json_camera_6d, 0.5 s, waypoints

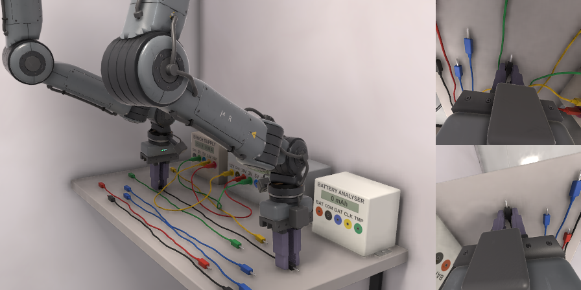R 135 224 987, 4 98 17, -83 13 -55, 18. L -165 107 1419, -7 94 33, 84 -13 53, 15. Base. Camera 476, 1 -97 -25
{"right": {"position": [0.135, 0.224, 0.987], "rotation": [0.559, 0.116, -0.821, -0.828, 0.130, -0.546], "gripper": 0.018}, "left": {"position": [-0.165, 0.107, 1.419], "rotation": [-0.546, -0.309, 0.778, 0.835, -0.129, 0.535], "gripper": 0.015}, "base": [0.000, 0.000, 0.000]}

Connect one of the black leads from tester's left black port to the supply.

{"right": {"position": [0.132, 0.211, 0.989], "rotation": [0.559, 0.117, -0.821, -0.828, 0.131, -0.546], "gripper": 0.000}, "left": {"position": [-0.163, 0.097, 1.415], "rotation": [-0.546, -0.308, 0.779, 0.835, -0.130, 0.534], "gripper": 0.000}, "base": [0.000, 0.000, 0.000]}
